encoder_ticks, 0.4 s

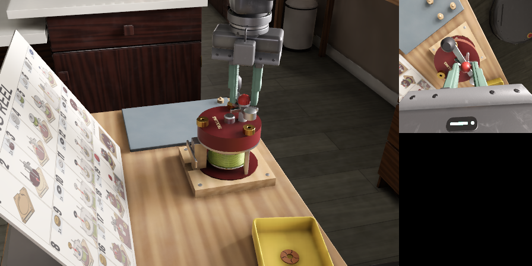R joints -21 38 86 0 56 112, 547 112 156, 0 -1 -100, -100 2 0, 26. Torso joints 471. Camera 480 811 515, 17 -83 -53, -98 -21 1
1814,2476,3029,2044,2688,3324,26,471

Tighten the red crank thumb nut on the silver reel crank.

1814,2476,3030,2043,2685,2725,25,471
